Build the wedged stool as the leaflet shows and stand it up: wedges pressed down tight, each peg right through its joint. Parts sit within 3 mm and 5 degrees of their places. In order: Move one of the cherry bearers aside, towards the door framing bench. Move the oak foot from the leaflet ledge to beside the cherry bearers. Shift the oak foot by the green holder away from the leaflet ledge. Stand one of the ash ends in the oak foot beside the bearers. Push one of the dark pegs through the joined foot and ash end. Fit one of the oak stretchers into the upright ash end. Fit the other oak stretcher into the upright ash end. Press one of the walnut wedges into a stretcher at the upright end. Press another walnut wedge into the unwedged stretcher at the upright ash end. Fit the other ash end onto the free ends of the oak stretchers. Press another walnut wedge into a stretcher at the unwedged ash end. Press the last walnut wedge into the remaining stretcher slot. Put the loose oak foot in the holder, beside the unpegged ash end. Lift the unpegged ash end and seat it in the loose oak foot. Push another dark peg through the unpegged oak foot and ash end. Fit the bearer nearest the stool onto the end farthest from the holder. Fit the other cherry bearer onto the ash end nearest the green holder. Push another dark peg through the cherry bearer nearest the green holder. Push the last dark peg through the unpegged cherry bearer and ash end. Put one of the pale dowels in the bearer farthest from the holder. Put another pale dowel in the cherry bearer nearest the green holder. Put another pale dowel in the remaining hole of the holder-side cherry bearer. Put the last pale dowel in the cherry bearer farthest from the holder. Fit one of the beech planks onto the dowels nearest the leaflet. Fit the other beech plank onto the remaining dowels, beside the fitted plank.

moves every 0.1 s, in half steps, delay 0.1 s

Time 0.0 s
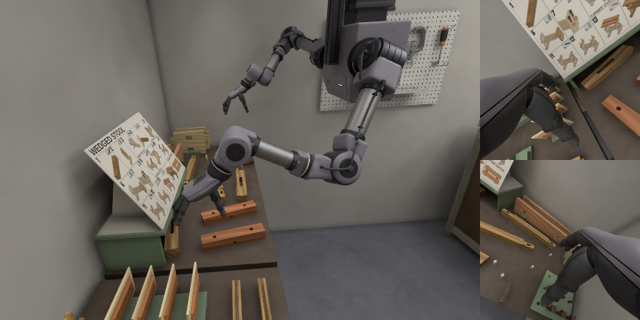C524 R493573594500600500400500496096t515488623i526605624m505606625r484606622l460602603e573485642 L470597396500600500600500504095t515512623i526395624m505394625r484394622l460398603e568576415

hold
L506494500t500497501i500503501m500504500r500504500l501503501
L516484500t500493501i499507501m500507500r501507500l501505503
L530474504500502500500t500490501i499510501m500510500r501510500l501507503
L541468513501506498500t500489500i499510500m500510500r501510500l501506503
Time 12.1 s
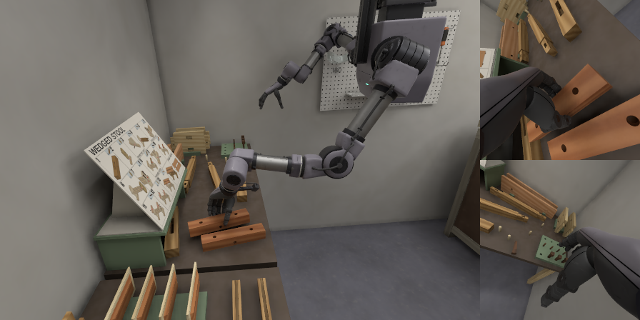C524 R542573611500600500402500520096t515488623i526605624m505606625r484606622l460602603e632485638 L480632440482594472533480408039t515480624i523426625m505426625r487426622l468432609e574582433

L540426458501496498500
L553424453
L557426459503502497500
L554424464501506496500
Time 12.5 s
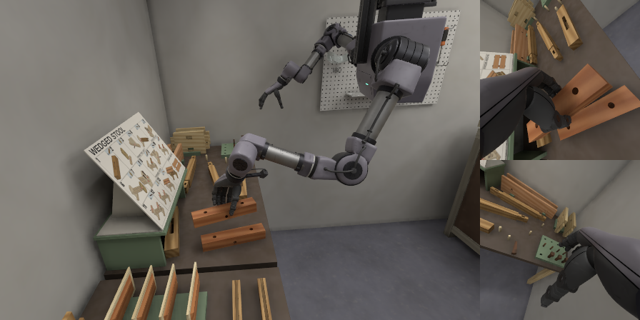C524 R543573611500600500402500520096t515488623i526605624m505606625r484606622l460602603e632485638 L489616432482595473535480408039t515480624i523426625m505426625r487426622l468432609e582582418

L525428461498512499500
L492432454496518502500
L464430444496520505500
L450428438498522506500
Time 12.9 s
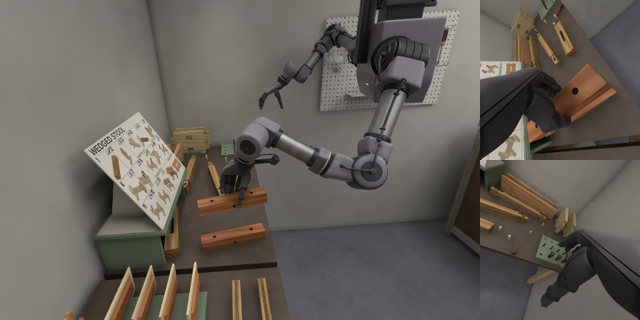C524 R543573611500600500402500520096t515488623i526605624m505606625r484606622l460602603e632485638 L492601423479594473525479405039t515480624i523426625m505426625r487426622l468432609e580573404

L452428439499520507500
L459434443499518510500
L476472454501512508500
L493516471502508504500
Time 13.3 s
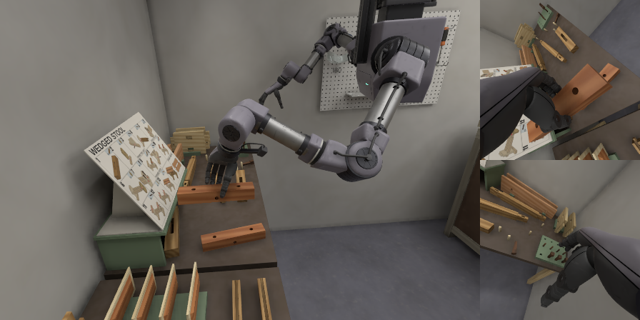C524 R542573611500600500402500520096t515488623i526605624m505606625r484606622l460602603e632485638 L482587410470592477512479403039t515480624i523426625m505426625r487426622l468432609e572563397

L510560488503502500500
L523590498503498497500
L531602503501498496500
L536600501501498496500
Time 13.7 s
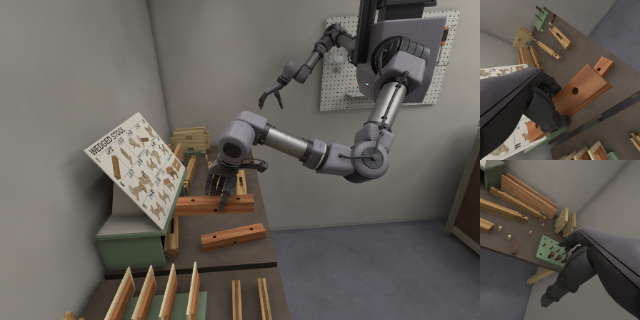C524 R543573611500600500402500520096t515488623i526605624m505606625r484606622l460602603e632485638 L485602407470593479510481402039t515480624i523426625m505426625r487426622l468432609e578567397

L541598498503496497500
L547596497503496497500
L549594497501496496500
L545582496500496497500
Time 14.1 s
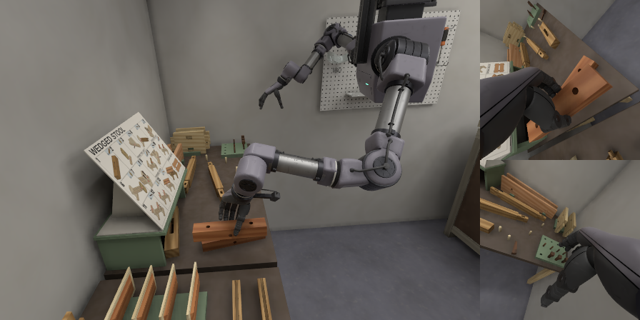C524 R543573611500600500402500520096t515488623i526605624m505606625r484606622l460602603e632485638 L495624407474594480512482402039t515480624i523426625m505426625r487426622l468432609e588573398

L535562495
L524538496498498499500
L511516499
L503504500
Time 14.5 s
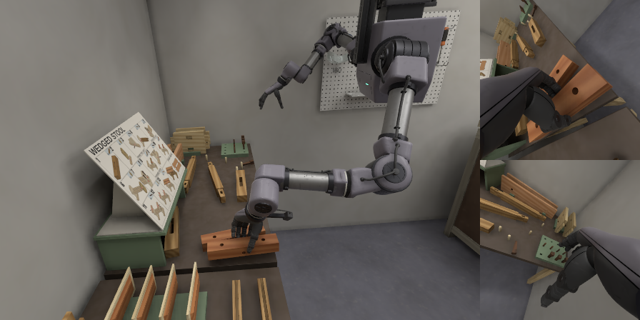C524 R543573611500600500402500520096t515488623i526605624m505606625r484606622l460602603e632485638 L502636406476595478514481403039t515480624i523426625m505426625r487426622l468432609e593576398

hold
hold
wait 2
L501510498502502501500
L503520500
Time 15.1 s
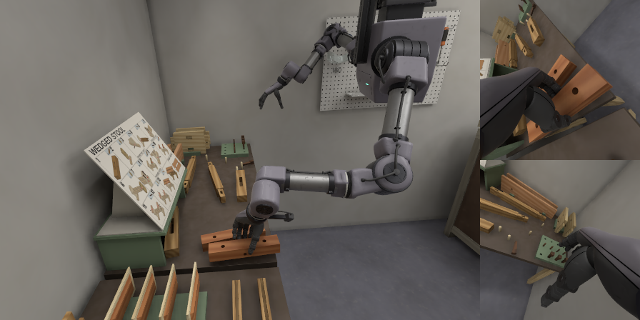C524 R542573611500600500402500520096t515488623i526605624m505606625r484606622l460602603e632485638 L502636406476595479514482403039t515480624i523426625m505426625r487426622l468432609e593576398

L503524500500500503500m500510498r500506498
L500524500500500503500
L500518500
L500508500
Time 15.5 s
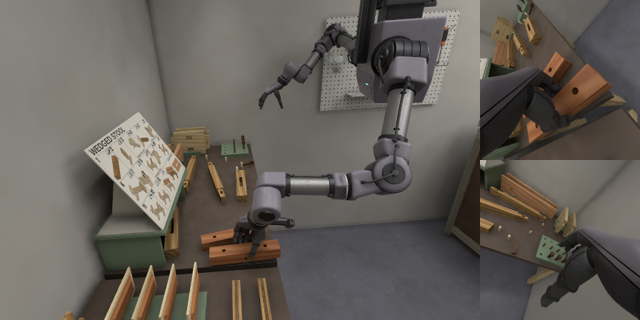C524 R543573611500600500402500520096t515488623i526605624m505606625r484606622l460602603e632485638 L502642406474594480513483402039t515480624i523426625m505426626r487427621l468432609e593577400

L500502500
hold
hold
L500500500
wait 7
Lt502477494i499513497m500507498r500503499
Lt500493499i500504499m500502499r500501500
Lt500501500i500499500m500499500r500499500
Ll500499500
Li500499500m500499500r500499500l500498500
Lt500500499m500499500r500499500
Lt500503500i500497500m500497500r500497500l499496500
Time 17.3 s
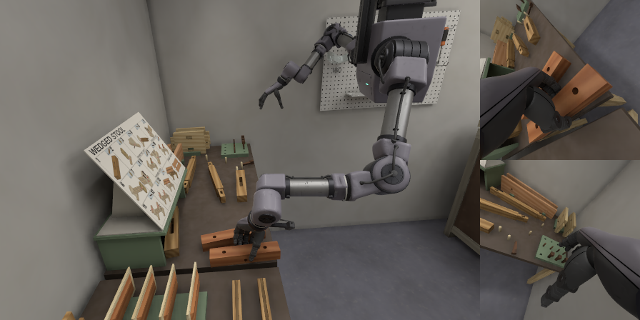C524 R542573611500600500402500520096t515488623i526605624m505606625r484606622l460602603e632485638 L502642406474594479514483402043t515483624i523424625m505424626r487425621l467431609e593577400

Lt500507500i501493500m500494500r499493500l498491500
Lt500507500i501493500m500494500r499493500l497488500
Lt500504500i500497500
Lt500501500m500499500
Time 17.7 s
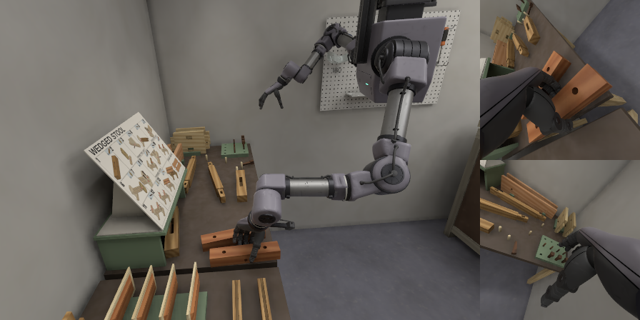C524 R542573611500600500402500520096t515488623i526605624m505606625r484606622l460602603e632485638 L502642406474594479514482402057t515489624i524417625m505418626r486418621l465419609e593577400

hold
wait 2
L503492500
L506480500
L511462499
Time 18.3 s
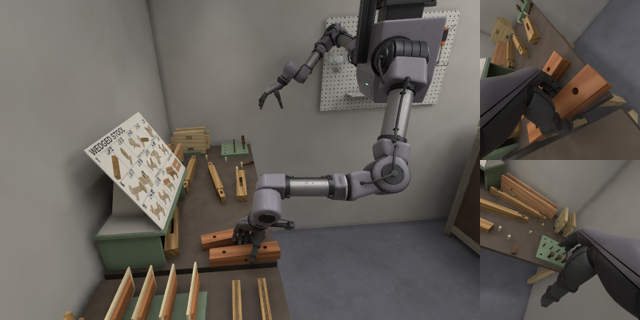C524 R542573611500600500402500520096t515488623i526605624m505606625r484606622l460602603e632485638 L502641406474594479514483402056t515489624i524418626m505417626r486417621l465418609e594577399

L516450500
L514456499
L508470499
L503486500
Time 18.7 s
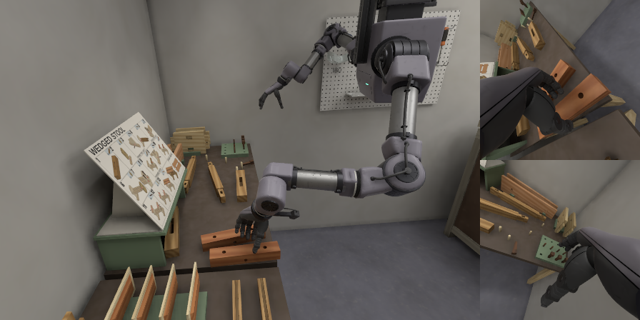C524 R542573611500600500402500520096t515488623i526605624m505606625r484606622l460602603e632485638 L505632406474594479514482403056t515489624i524418626m505417626r486417621l465418609e598572392

hold
hold
L500500500t505497501i500496500m500499500
Lt531481499i502481498m500489501r500496501l500499500
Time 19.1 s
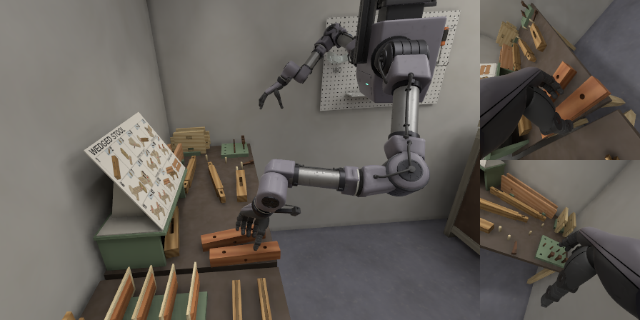C524 R542573611500600500402500520096t515488623i526605624m505606625r484606622l460602603e632485638 L506631406474594479514482402056t516489624i524417626m505417626r486417621l465418609e598572391

Lt551458486i504465491m500466499r498483500l498492498
Lt547438468i505452478m500446488r496460493l495477491
Lt516431456i504460475m500446477r495453484l493470483
Lt488446464m500465478r496465483l494474482
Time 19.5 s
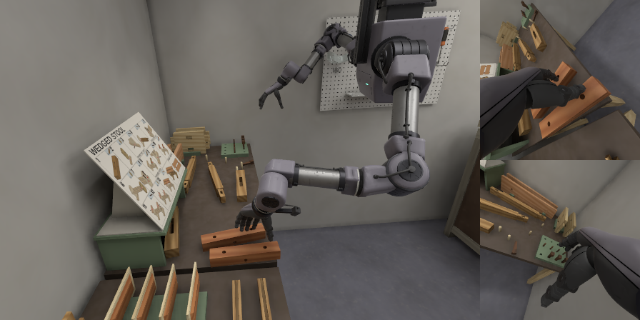C524 R542573611500600500402500520096t515488623i526605624m505606625r484606622l460602603e632485638 L506631406474594479514483402046t575426594i529366606m505362616r482378616l460396601e598572391

Lt482471480i501491491r498483488l497485487
Lt491491494i500500499m500497496
Lt499500500i498517511m500510507r500502501l500498499
Lt504503501i496541514m500534516r502520510l502508506
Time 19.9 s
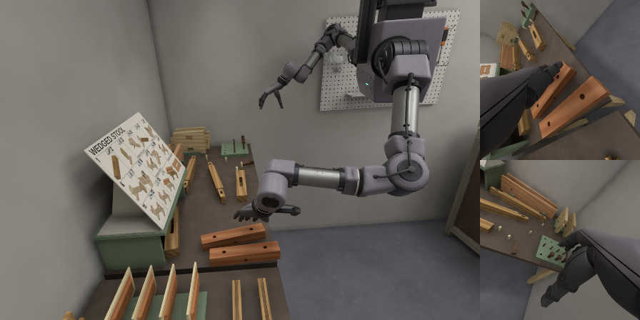C524 R542573611500600500402500520096t515488623i526605624m505606625r484606622l460602603e632485638 L506631406474594479514482402025t559398575i530363603m505351606r481362605l456380588e598572391

Lt502503504i495549506m500550510r504543510l506528512
Lt504505504i497537496m500546500r505550499l509542505
Li498519495m500533493r503537491l508538495
Li499508497
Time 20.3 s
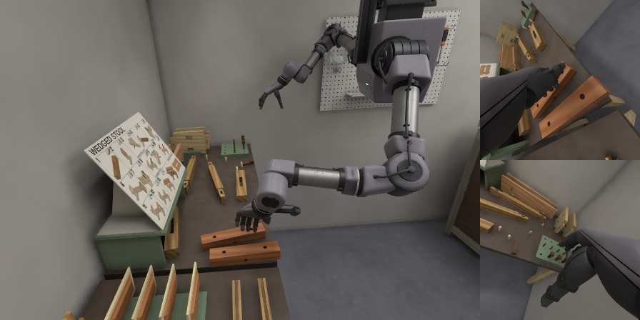C524 R542573611500600500402500520096t515488623i526605624m505606625r484606622l460602603e632485638 L506631406474594479514482402000t563403579i524415607m505408613r486417609l465423596e598572391

Li500505498
Lm500502499l500502499
L497498503502498501500
L491494505503494503500
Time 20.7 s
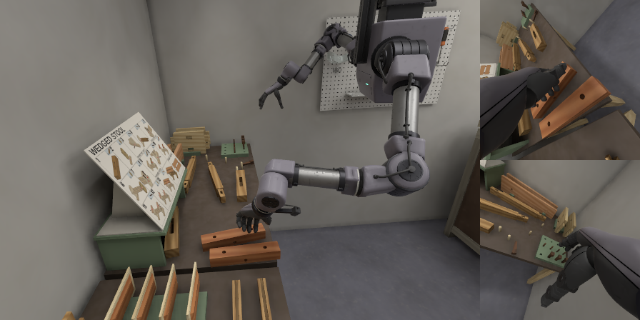C524 R542573611500600500402500520096t515488623i526605624m505606625r484606622l460602603e632485638 L505630406474594480514483402000t564404580i524420605m505416611r486422606l467431591e598572391

L480488512505486504500
L466482521506476505500
L457474529509470508500
L453470531512468507500
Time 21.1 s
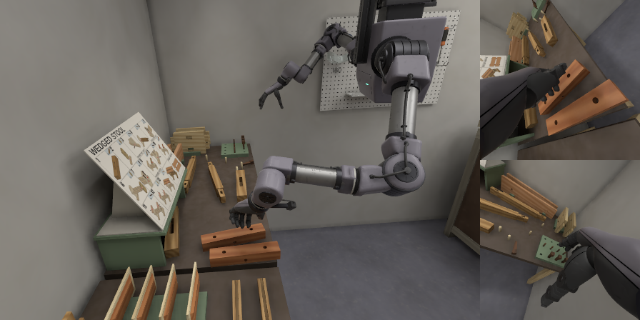C524 R542573611500600500402500520096t515488623i526605624m505606625r484606622l460602603e632485638 L499627411474594480530489405000t564404580i524420605m505416611r486422606l467431591e596574395

L450466531514468509500
L452464533515468510500
L455460532515468510500
L456458531518468510500
